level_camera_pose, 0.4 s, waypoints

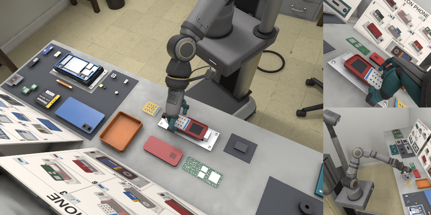R 0 599 338, 17 98 -10, -52 0 -86, 31, tips 12 9 91, 13 69 92, 5 36 61. Base. Camera 626, -8 83 55, 100 9 0
R500650334517598490448500414031t500500500i500500500m500500500 B500500500

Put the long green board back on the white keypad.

R500646334516598490448500414031m500500501
